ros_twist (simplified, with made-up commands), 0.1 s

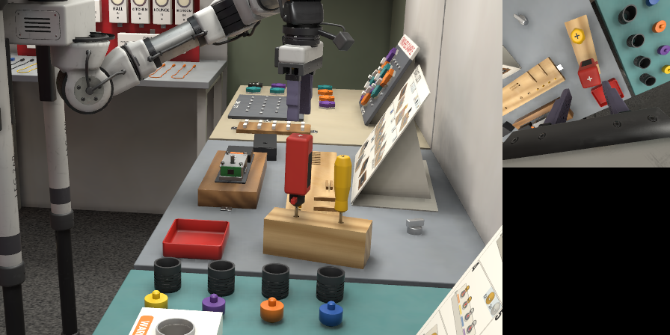R 698 -202 1130, 0 1 -100, -30 -95 -1, 55. Base. Camera 720 -1506 1405, -8 96 -28, 100 9 2

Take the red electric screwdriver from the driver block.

twist: {linear: {x: 0.010, y: -0.026, z: -0.054}, angular: {x: -0.04, y: 0.02, z: 0.12}}
gripper: {position: 0.055}
cmd_vel: {linear: {x: 0.000, y: 0.000}, angular: {z: 0.00}}
